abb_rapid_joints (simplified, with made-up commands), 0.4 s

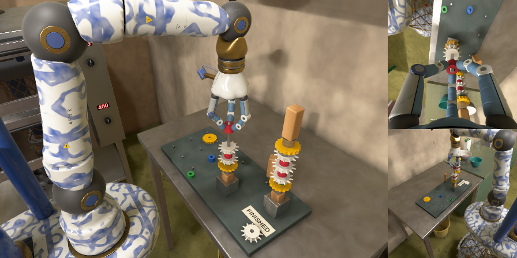R joints -16 5 -26 96 2 80 5, 443 -55 278, 0 0 -100, 96 -27 0, 18, tips 0 -17 146, 14 8 146, -15 9 145. Torso joints 571. Base. Camera 94 -488 661, 40 71 -58, 85 -52 -5
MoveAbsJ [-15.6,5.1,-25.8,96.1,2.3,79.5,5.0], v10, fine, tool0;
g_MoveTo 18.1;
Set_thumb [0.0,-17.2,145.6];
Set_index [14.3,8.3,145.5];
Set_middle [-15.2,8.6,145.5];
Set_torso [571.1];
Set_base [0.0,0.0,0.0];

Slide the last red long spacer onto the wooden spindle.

MoveAbsJ [-15.3,5.9,-25.5,101.7,2.8,73.2,4.6], v100, fine, tool0;
g_MoveTo 3.5;
Set_thumb [0.0,-8.8,141.9];
Set_index [3.7,2.1,139.9];
Set_middle [-4.1,2.3,139.7];
Set_base [-0.1,0.1,0.0];
